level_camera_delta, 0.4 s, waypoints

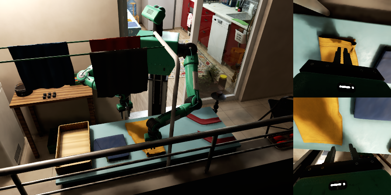R -155 1097 1301, 0 100 1, -88 0 -48, 45. L 50 1158 1044, 1 100 1, -98 1 -18, 9. Base. Camera 2013, 0 58 82, 100 -1 0

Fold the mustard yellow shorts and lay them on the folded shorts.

L502529493500493499501 B500500500
